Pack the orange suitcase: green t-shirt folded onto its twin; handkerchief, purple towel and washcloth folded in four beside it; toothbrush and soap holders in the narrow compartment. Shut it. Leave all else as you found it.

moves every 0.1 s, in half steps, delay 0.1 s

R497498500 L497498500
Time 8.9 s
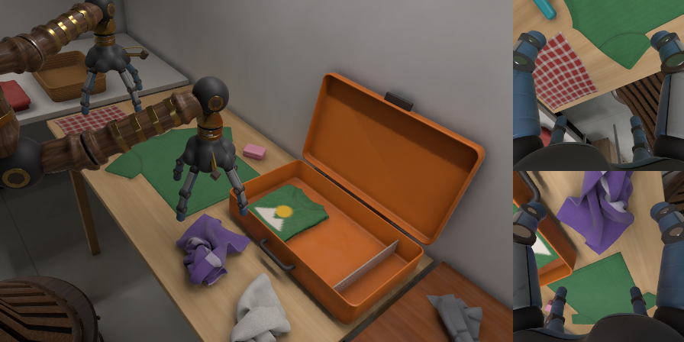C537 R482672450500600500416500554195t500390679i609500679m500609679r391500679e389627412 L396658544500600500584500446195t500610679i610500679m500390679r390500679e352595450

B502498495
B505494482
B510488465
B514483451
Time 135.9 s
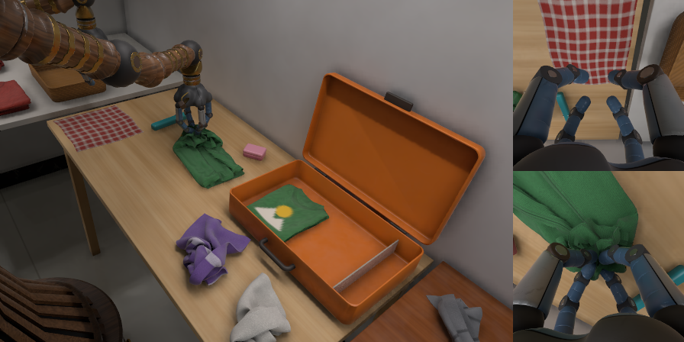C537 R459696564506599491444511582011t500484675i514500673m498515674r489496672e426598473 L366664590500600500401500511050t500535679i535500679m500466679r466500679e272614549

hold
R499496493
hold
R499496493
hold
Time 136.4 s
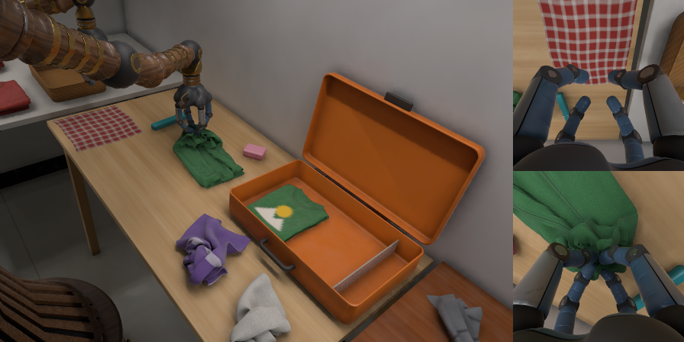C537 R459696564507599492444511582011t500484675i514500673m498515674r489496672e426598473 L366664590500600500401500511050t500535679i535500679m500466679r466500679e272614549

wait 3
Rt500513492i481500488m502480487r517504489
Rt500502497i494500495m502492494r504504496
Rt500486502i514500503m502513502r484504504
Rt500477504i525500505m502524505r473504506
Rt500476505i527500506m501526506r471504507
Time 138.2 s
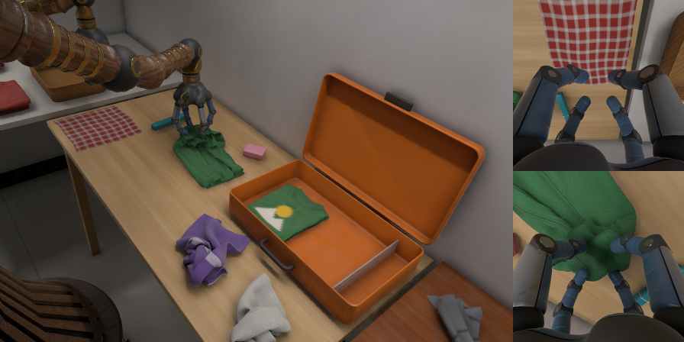C537 R459693563507599492444511582056t500463679i539500679m500539679r461500679e426600471 L366664590500600500401500511050t500535679i535500679m500466679r466500679e272614549

R503444483500502500500t500505498i494500498m500494498r506500498
R504452479501508501500t500512495i484500493m500483493r516500493
R504468470501516501500t500499500i499500500m500500501r500500501
R506480460503524503500i504500503
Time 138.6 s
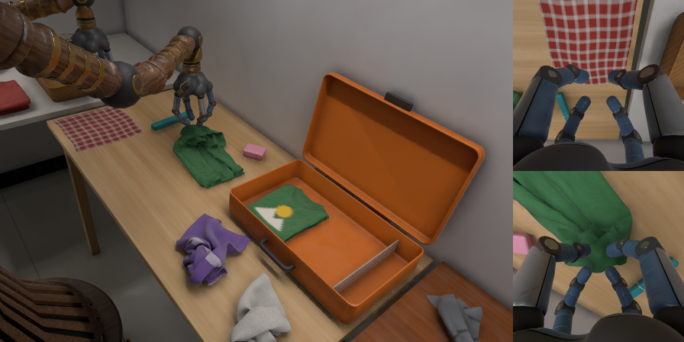C537 R460683560506600493448509585035t500472676i528500675m500527675r473500675e428607465 L366664590500600500401500511050t500535679i535500679m500466679r466500679e272614549

R510484450503530503500r492500504
R513486439503532503500m500504501r497500501
R513486434504532501500i501500500
R513490428504532501500
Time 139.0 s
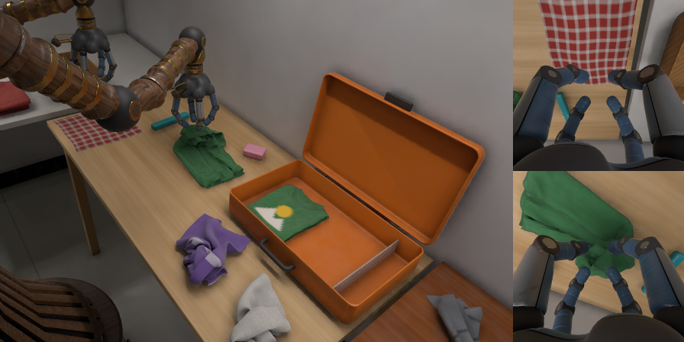C537 R462680549503600495468506595050t500465679i534500679m500535679r465500679e428617454 L366664590500600500401500511050t500535679i535500679m500466679r466500679e272614549

R515494425503534503500
R521496425503534503500
R524496425503532503500
R525502426503528503500
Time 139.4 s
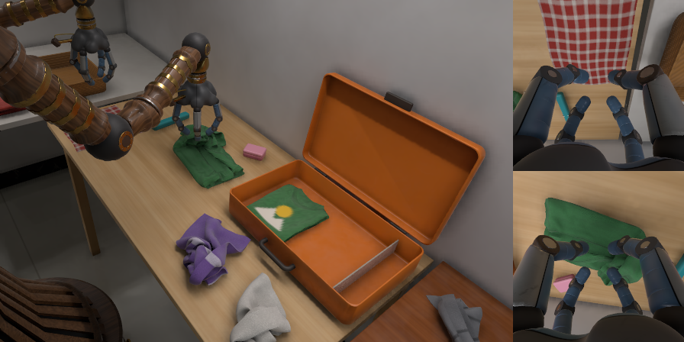C537 R466678533501600499493502600050t500465679i535500679m500535679r465500679e425628441 L366664590500600500401500511050t500535679i535500679m500466679r466500679e272614549

R528510429501524501500
R531522432500520500500
R534530435500516500500
R532534442499514501500
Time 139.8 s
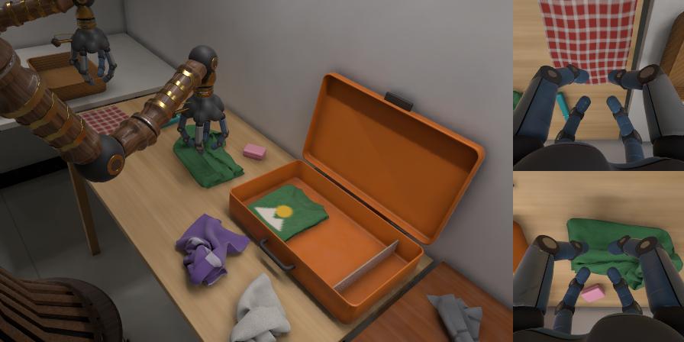C537 R472682518500600500510500599050t500465679i535500679m500535679r465500679e423635430 L366664590500600500401500511050t500535679i535500679m500466679r466500679e272614549

R530532450497512500500
R523526463499508499500
R517520472500506500500
R508508483500504500500
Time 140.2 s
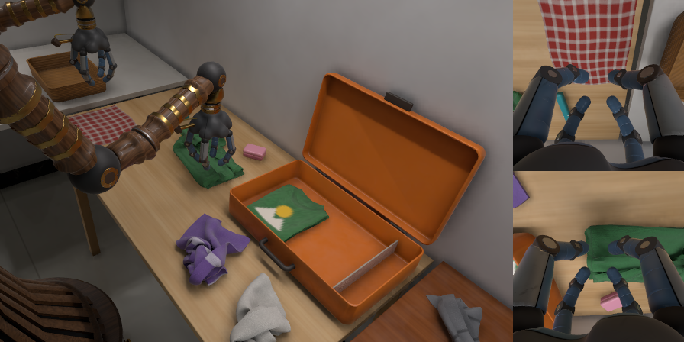C537 R478689508499600500518501598050t500465679i535500679m500535679r465500679e422638423 L366664590500600500401500511050t500535679i535500679m500466679r466500679e272614549

R501500493
hold
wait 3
R500500500
hold
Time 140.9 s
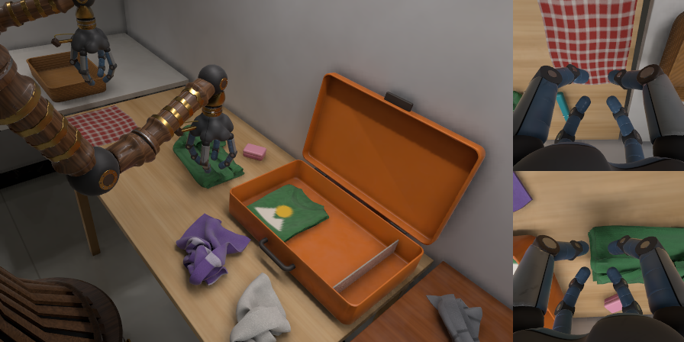C537 R479689507500600499519501598050t500465679i535500679m500535679r465500679e421638422 L366664590500600500401500511050t500535679i535500679m500466679r466500679e272614549

hold
hold
R499506501t500502499i498500499m500497499r503500499
R496514507500498500500t500505498i493500497m500492497r508500497
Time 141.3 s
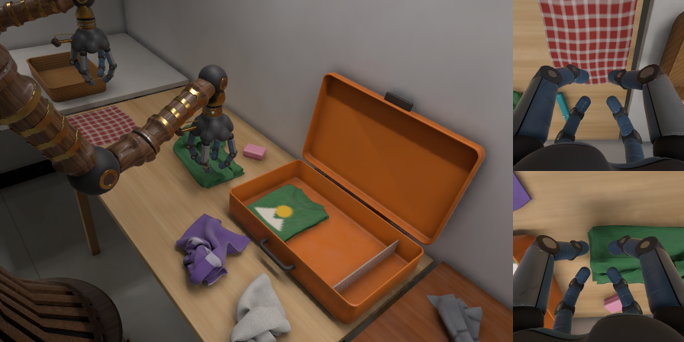C537 R479690508500600499519501598050t500465679i535500679m500535679r465500679e421638423 L366664590500600500401500511050t500535679i535500679m500466679r466500679e272614549

R494520511500496500500t500501500i498500500m500497499r502500499
R494526511501496499500t500502499i496500498m500495498r504500498
R494532508501496499500t500498502i503500502m500504502r496500502
R494534503t500498501
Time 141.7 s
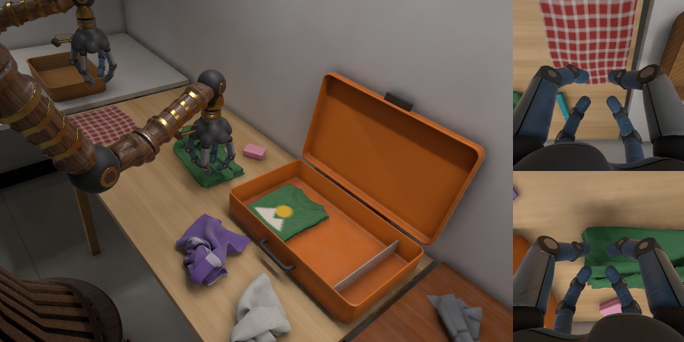C537 R478695510500600499517501599042t500468678i530500677m500529677r470500677e421638424 L366664590500600500401500511050t500535679i535500679m500466679r466500679e272614549

R497534500
R499532499
R499526499
R500518497
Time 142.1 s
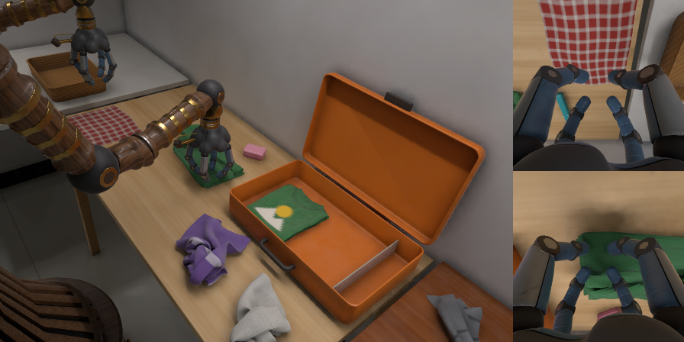C537 R477703511500600499516501599048t500466679i533500679m500534679r467500679e421638424 L366664590500600500401500511050t500535679i535500679m500466679r466500679e272614549

R500510497
hold
hold
hold
R500500497r499500500
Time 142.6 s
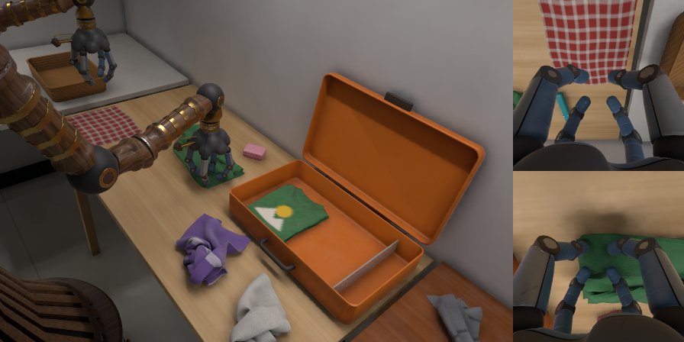C537 R477705511500600500516500599048t500466679i533500679m500534679r467500679e421638423 L366664590500600500401500511050t500535679i535500679m500466679r466500679e272614549

R500502497
R500504497
hold
R500502497i501500500
hold
R500504497
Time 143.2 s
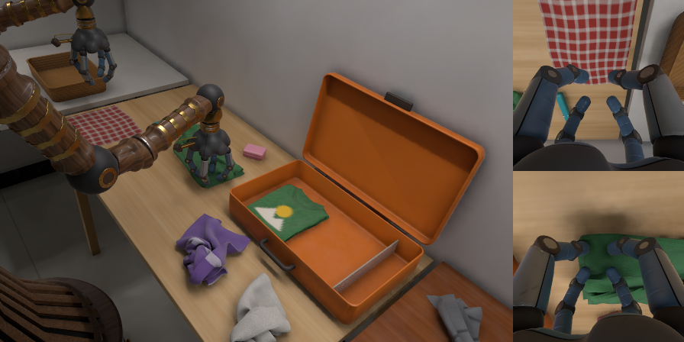C537 R477706511500600500516500599048t500466679i533500679m500533679r467500678e421638423 L366664590500600500401500511050t500535679i535500679m500466679r466500679e272614549

Rm500501499
Rr498501501
Rm500501500
R499504499i501500500
Rt500503500i498500500m500499501r501500501
Rt500503499i495500499m500497499r504500499
R499506496t500512495i483500493m500484493r517500493
Rt500519491i472500486m500473486r527500486
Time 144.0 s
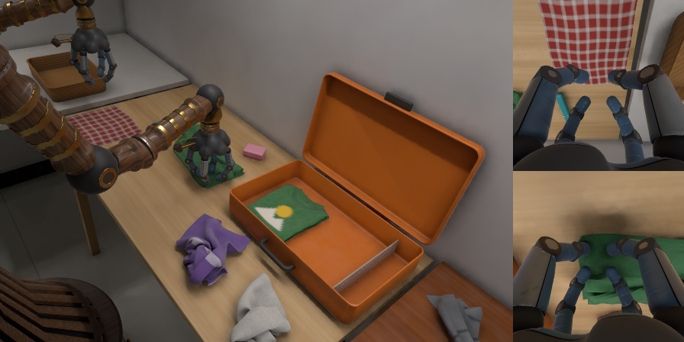C537 R477706511500600500516500599043t500469678i531500678m500532678r470500678e421638423 L366664590500600500401500511050t500535679i535500679m500466679r466500679e272614549

R499502496t500518491i474500485m500474486r526500486
R500500497t500513494i482500490m500482490r518500490
Ri487501493m500487493r513501493
R500502497t500508496i489501494m500488494r512501494
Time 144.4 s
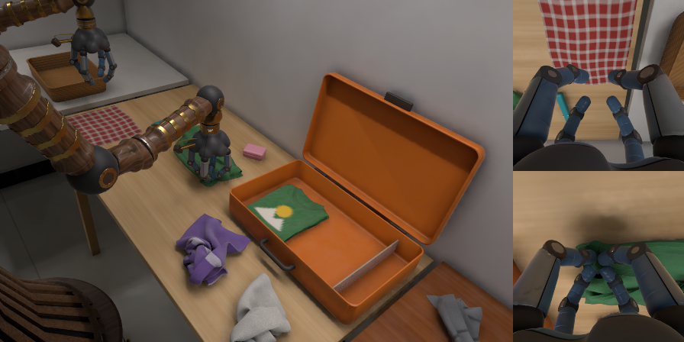C537 R477707511500600500516500599013t500483672i513499670m500515670r487499670e421638423 L366664590500600500401500511050t500535679i535500679m500466679r466500679e272614549

R500504497t500507497i490501495m500489495r510501495
Rt500505498i493501497m500492497r508501497
Rt500503499i495501498m500494498r505501498
Rt500502500i497501500m500497500r503501500
R500504497t500503499i495501499m500495498r505501499
Rt500510495i487501493m500486492r513501493
Rt500512493i484501490m500483490r516501490
Rt500514492i482501488m500481488r518501488
Ri481501488m500481488r519501488
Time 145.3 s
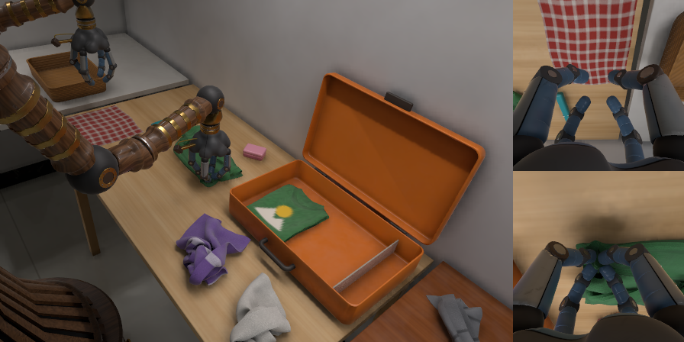C537 R477707511500600500516500599012t500483674i513499672m500515673r487499672e421638423 L366664590500600500401500511050t500535679i535500679m500466679r466500679e272614549

R499502496t500514492
hold
Rm500480488
R499504499
Ri481501487
Rt500514491m500480487
Ri480501487
hold
hold
Rr520501487
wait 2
R499500496 L508498497500504500500t500499500i498500500m500501500r501500500e504490516
R499494496 L520498494500508500500t500494497i491500496m500508497r509500496e506478528
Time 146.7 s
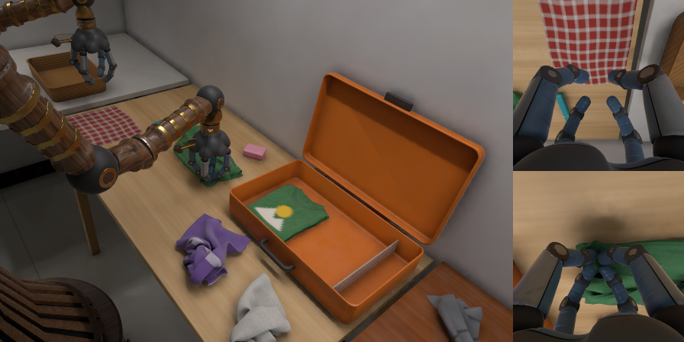C537 R477707511500600500516500599012t500483675i513499673m500515673r487499673e421638423 L366664590500600500401500511050t500535679i535500679m500466679r466500679e272614549

R499490496 L530498493500514500500t500497500i497500500m500502500r503500500e510466541
R496484496 L538498493500518500500t500496499i495500498m500504498r505500498e514454551
R496480496 L545498491500520500500t500492497i488500495m500512495r512500495e524452555
R497478494 L552496490501524499500t500499500i499500500m500501500r501500500e537466545
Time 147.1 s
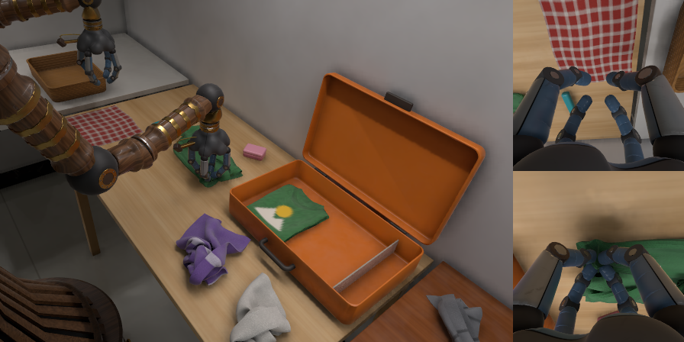C537 R477705511500600500516500599012t500483675i513499673m500515673r487499673e420638423 L372664589499600500402499521042t500531678i530500678m500470678r470500678e274607558

R496480493 L561498487501528499500t500496498i494500498m500506498r506500498e548482537
R493480493 L566498484499528499500t500505503i508500504m500493504r492500504
R493484490503500503500 L568498483499528499500
R494488492506500506500 L568498483501528499500t500504502
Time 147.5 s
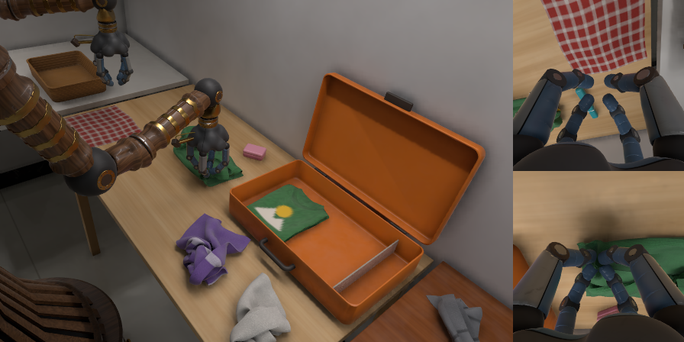C537 R476700510500600500516500599012t500483675i513499673m500515673r487499673e420639422 L386664587499600500408499540032t500527677i524500676m500475676r476500676e284601567

R493490490506500506500 L568498480501528499500
R492488492506500506500 L568496477501530499500
R490490490506500506500 L568498477501530499500
R490490487507500504500 L569498476499528499500
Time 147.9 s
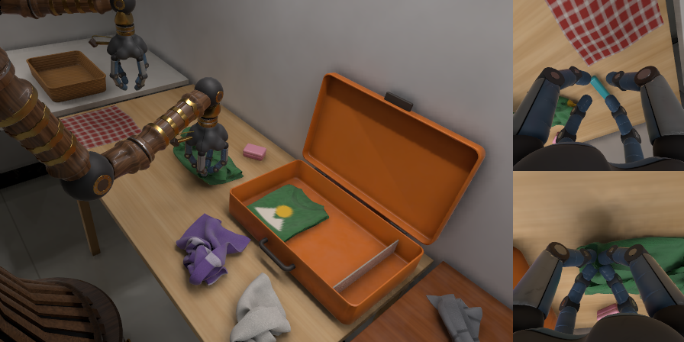C537 R474698509496600504516497599012t500483675i513499673m500515673r487499673e418640420 L401664583499600500420499560042t500531679i531500679m500470679r469500679e298599573

R489492486507500504500 L571498474499526499500
R490492487507500507500 L572498473501524499500
R490494487507500507500 L574500472501524499500e575484513
R490496487506500506500 L575500470501524499500e576482508
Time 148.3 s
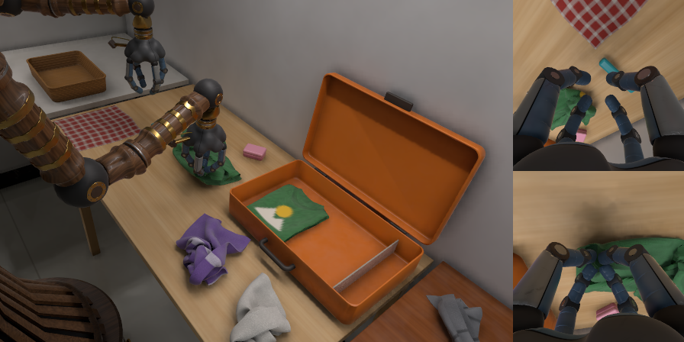C537 R472696507493599509516492598012t500483675i513499673m500515673r487499673e416642416 L417664578499600500434499575042t500531679i531500679m500470679r469500679e314596576

R489498489506500506500 L576500469501522499500e579486503
R490498487507500504500 L579502466500522497500e582488497
R490498487506500506500 L581504465500522497500
R490498487507500507500 L579504466501522499500
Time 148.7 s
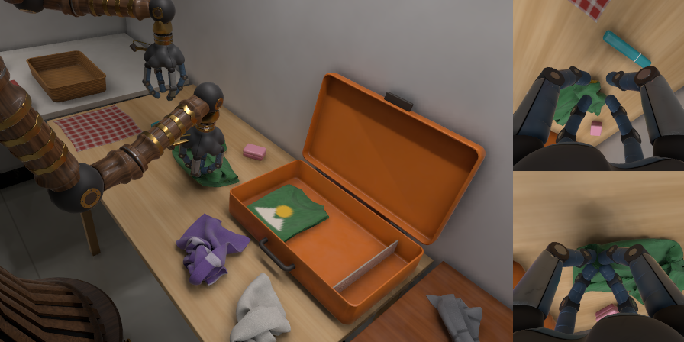C537 R469696505489598514517488598012t500483675i513499673m500515673r487499673e414643413 L435665571499600500449500586042t500531679i531500679m500470679r469500679e331592577

R490500487507500507500 L578506465501522499500
R489500486506500506500 L579504463501522499500
R487498487507498504500 L578504462501522499500e581498473
R490500487507498504500 L575508459500522497500
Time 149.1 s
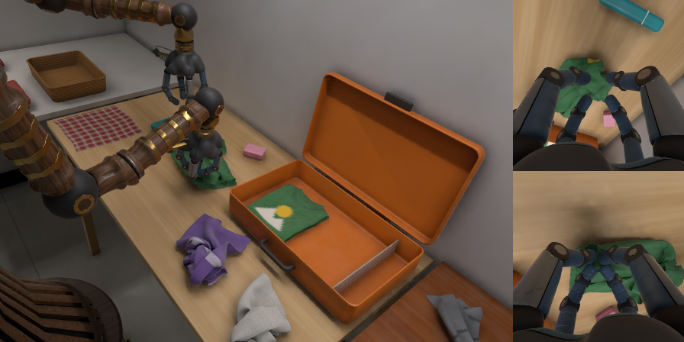C537 R467696502484597519518484597012t500483675i513499673m500515673r487499673e412644409 L453666564499600500465500594042t500531679i531500679m500470679r469500679e350590573

R490502487506500506500 L571510457500522497500
R487500487507502507500 L569508459501522499500
R489500486507500507500 L564512456501522499500
R490502487507500504500 L561516453500520497500
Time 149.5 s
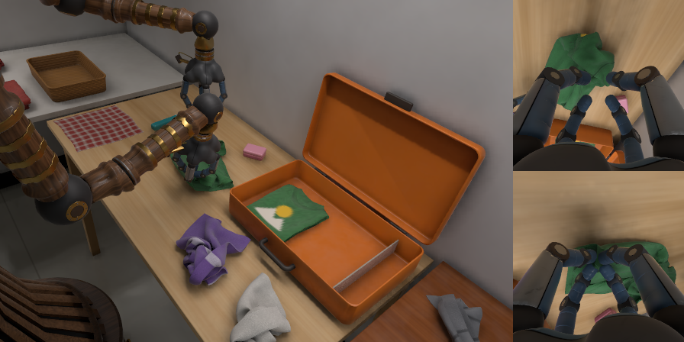C537 R464696500481595524518480596012t500483675i513499673m500515673r487499673e409646406 L469669555499600500482500598042t500531679i531500679m500470679r469500679e367589566

R490504487507500504500 L558522450500518497500
R487502487506500506500 L552530448501518499500e562494455
R487502487506500506500 L544534448501518499500
R489504489506500506500 L540534449501516499500
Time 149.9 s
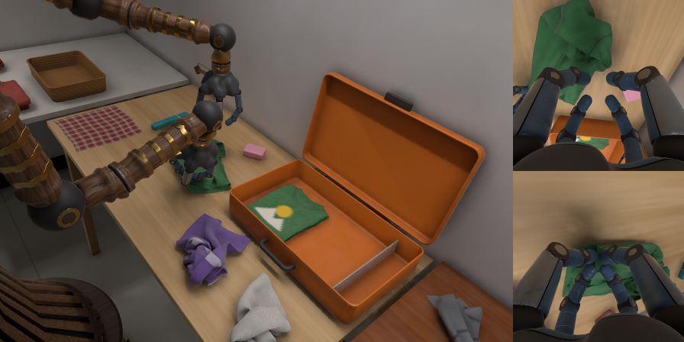C537 R462697498477593528519476595012t500483675i513499673m500515673r487499672e407647403 L483674544498600500497500600042t500531679i531500679m500470679r469500679e381587557

R490504490504500504500 L532534453500514497500
R492502492506500503500 L525528460500512497500
R493502493 L517520472501508499500
R494502494503500503500 L511514477501506499500
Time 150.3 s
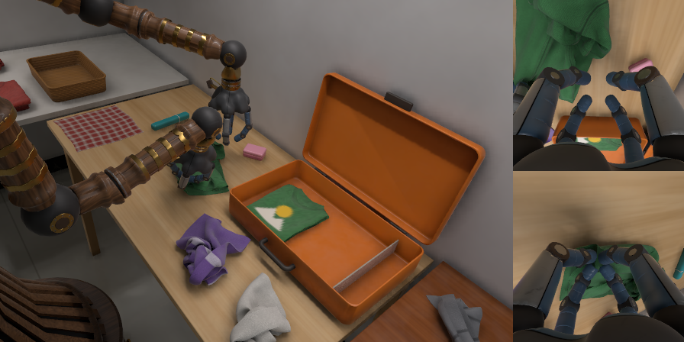C537 R460698496474591532520473594012t500483675i513499673m500515673r487499672e405647400 L491682534499600500508500600042t500531679i531500679m500470679r469500679e390589547

L504508487
hold
hold
hold
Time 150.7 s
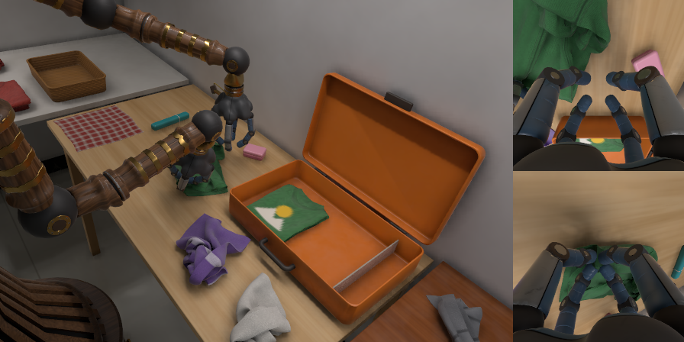C537 R459698495473590533520472594012t500483675i513499673m500515673r487499672e404647399 L493684531499600500511500599042t500531679i531500679m500470679r469500679e392589544

hold
hold
R497500500
L497498500
hold
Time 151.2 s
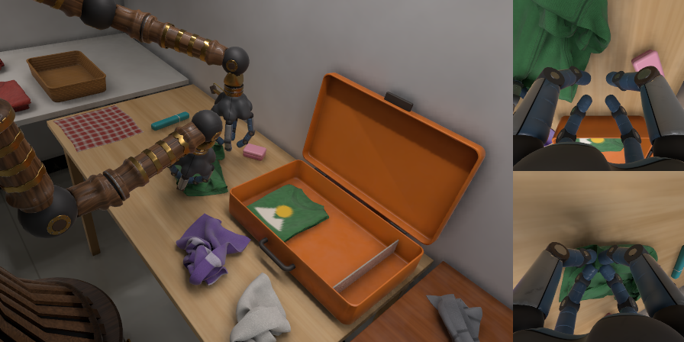C537 R459698495473590533520472594012t500483675i513499673m500515673r487499672e404647399 L493684531499600500511500599042t500531679i531500679m500470679r469500679e392589544

hold
L496498499
R499498499500500497500 L497498497t500503500i503500500m500497500r497500500
R497498500500502494500 L499500484500504500500t500504500i504500500m500496500r496500500
R496500499501504487500 L500500472500510500500
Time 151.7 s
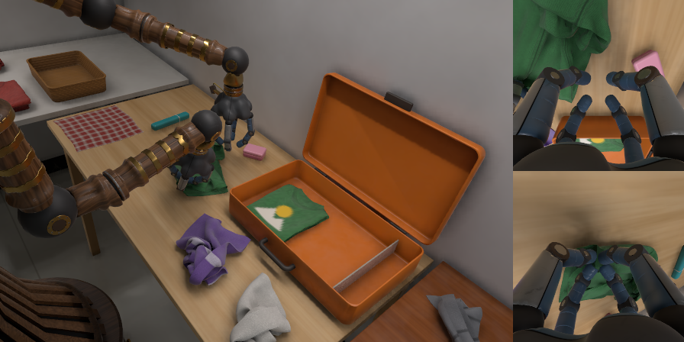C537 R459698495474591533520472594012t500483675i513499673m500515673r487499672e404648399 L492684531499600500511500599043t500531679i531500679m500469679r469500679e392589545

R494500497501508479500 L500502455500514500500
R493500499501510473500 L500506443500518500500e516500479
R493500499503512469500 L497510441500520500500e513502479
R493502499503514466500 L496514445499522499500e511506480
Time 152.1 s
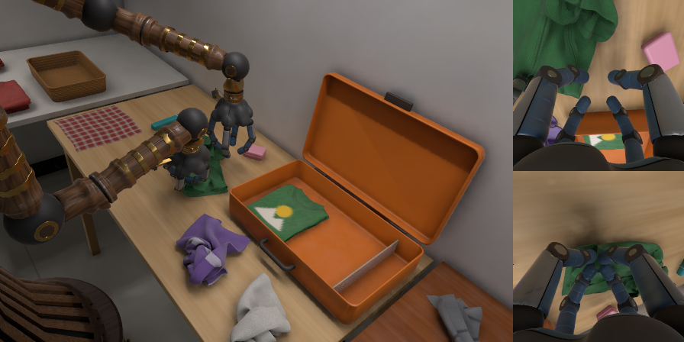C537 R459699495489593534520468593012t500483675i513499673m500515673r487499673e398649394 L493686522499600500521500598049t500535679i535500679m500466679r465500679e394590542

R492502497503514466500 L489520449499522499500
R492502500503512466500 L484524456500522500500
R493502499501512467500 L482532465500522500500
R493500499501512470500r520501487 L482536470500518500500
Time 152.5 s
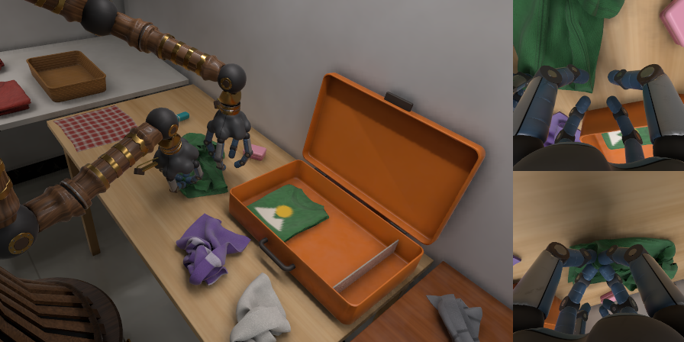C537 R459699495515592536521462590011t500484675i513499673m500515673r487499673e388649385 L491690510499600500538500593049t500535679i535500679m500466679r465500679e395592539

R494500500504510476500 L486532477499514499500
R494502500503506483500 L490524484499510499500
R496500499501504490500 L493512493500506500500
L497504497
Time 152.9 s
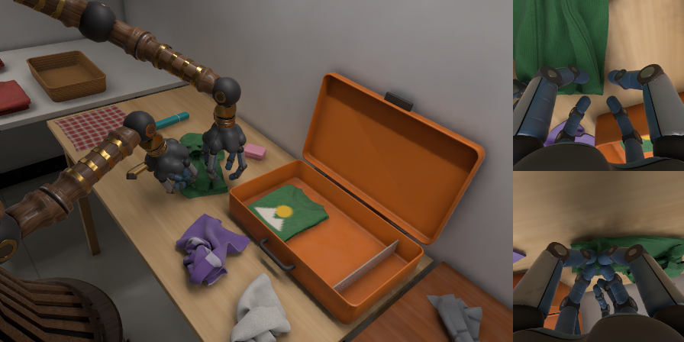C537 R459699495534587535520457588011t500484675i512499673m500515673r487499673e384649380 L488697505499600500548500588049t500535679i535500679m500466679r465500679e394596536

hold
R500498500
hold
hold
hold
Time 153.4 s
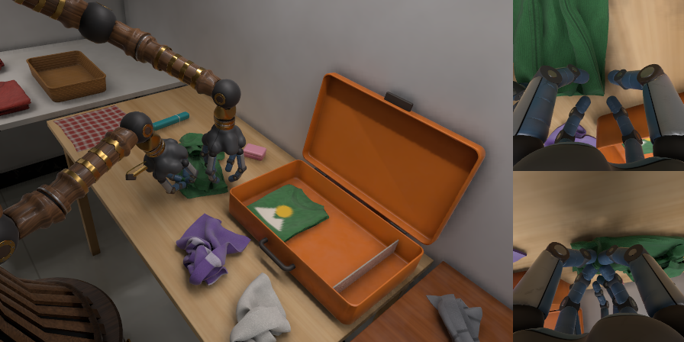C537 R459699495535587535520456588011t500484675i512499673m500515673r487499673e383649379 L488698505499600500549500587049t500535679i535500679m500466679r465500679e394596536

L496510499
L493522499
L492528497
L492526497
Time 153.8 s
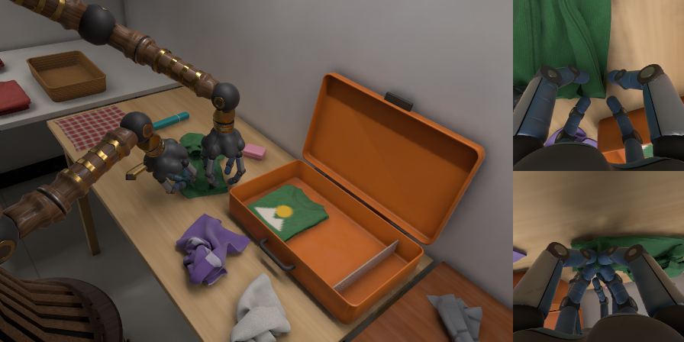C537 R459699495535587535520456588011t500484675i512499673m500515673r487499673e383649379 L487702505499600500549501587049t500535679i535500679m500466679r465500679e394597535

L494514497
hold
hold
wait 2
L499502501
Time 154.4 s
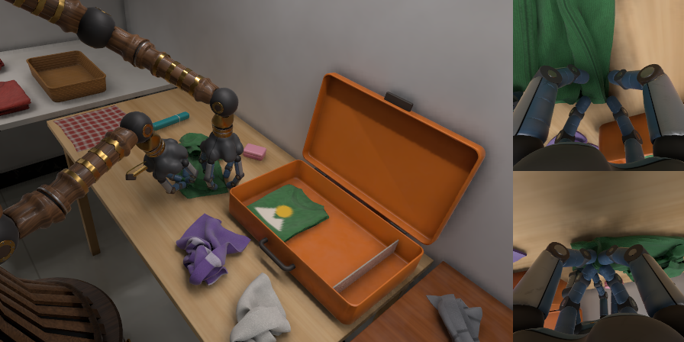C537 R459699495535587535520456588011t500484675i512499673m500515673r487499673e383649379 L487705505499600500549500587049t500535679i534500679m500466679r465500679e393599534

hold
L499502499
L499504499i501500500m500499500
L497504500
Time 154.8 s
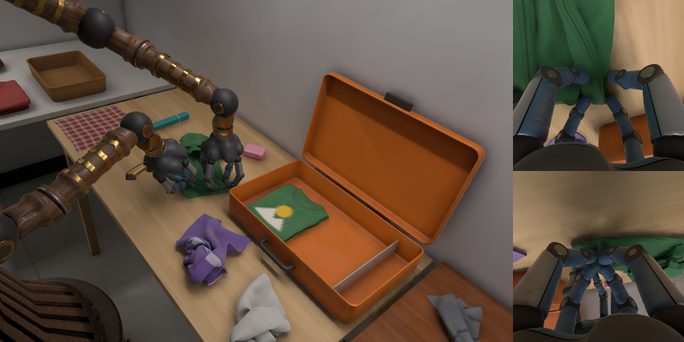C537 R459699495535587535520456588011t500484675i512499673m500515673r487499673e383649379 L487705505499600500549500587049t500535679i534500679m500466679r465500679e393599533

L496504499
hold
L499502499m500499501
L499502499i502500501
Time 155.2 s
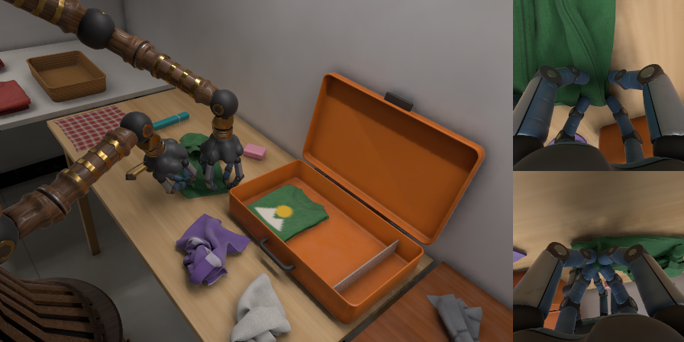C537 R459699495535587535520456588011t500484675i512499673m500515673r487499673e383649379 L487706505499600500549500587050t500535679i534500678m500466678r465500679e393599533

L499502499
hold
L499504499t500497500i500500501m500503500r503500500
Lt500498499i498500499m500504498r504500498
Lt500492497i489500496m500513495r512500495
